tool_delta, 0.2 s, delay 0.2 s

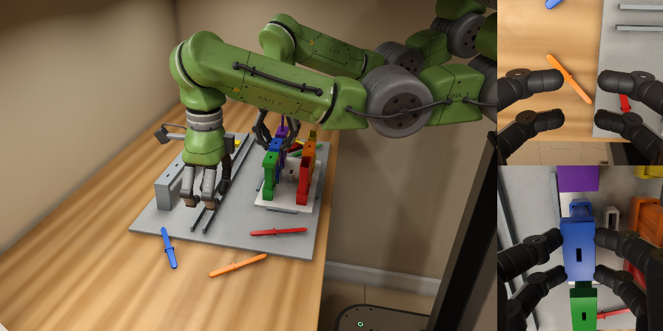R 66 427 872, -1 100 0, 97 1 -26, 21, tips 18 -20 145, 18 18 145, -18 18 145, -18 -19 146. L -73 410 602, 0 100 0, 24 0 97, 24, tips 18 20 131, 18 -20 130, -18 -20 130, -18 20 131. Base. Camera 549, 0 49 87, 100 0 0

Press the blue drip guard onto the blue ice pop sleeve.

R501500500498500500485t500521491i500469484m500469485r500532485 L503500501500500500501t500500500i500499500m500499500r500501499 B500500500
